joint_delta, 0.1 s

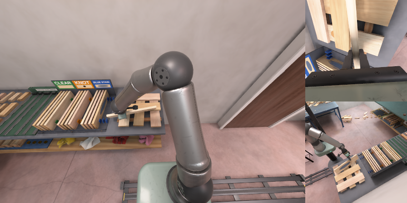R joints -20 30 30 118 107 -27 5, 453 344 133, 44 14 -89, -87 -18 -46, 15. Torso joints 579. Base. Camera 11 148 739, 67 -2 -74, -3 -100 0

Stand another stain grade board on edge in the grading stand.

R544520552469589478371485 B500500500
